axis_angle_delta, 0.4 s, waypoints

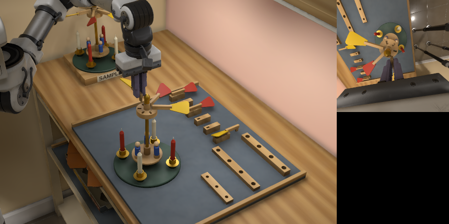R 558 -143 256, 0 -2 -100, -100 0 0, 7. Base. Camera 69 -1061 973, 43 67 -60, 85 -52 2

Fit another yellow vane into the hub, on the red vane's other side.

position: -0.1 -0.2 -0.6; rotation: -0.49 0.15 0.86 0.5; gripper: 0.0
base: 0.0 0.0 0.0
